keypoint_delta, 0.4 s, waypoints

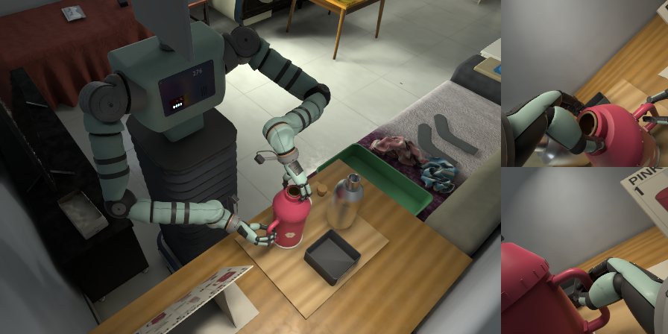R 91 992 589, 93 26 26, 27 0 -96, 5, tips 13 30 105, 17 47 105, 3 48 105. L 150 859 651, -1 100 0, -72 -1 70, 47, tips 15 -8 104, 18 -68 105, 2 -68 105. Base. Camera 1924, 1 75 66, 100 -2 0

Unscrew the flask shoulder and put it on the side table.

R500500500499500503501500495t500501500i500501501m500499500 L499501498502501472504500530t502464490i499525494m501512497 B500500500
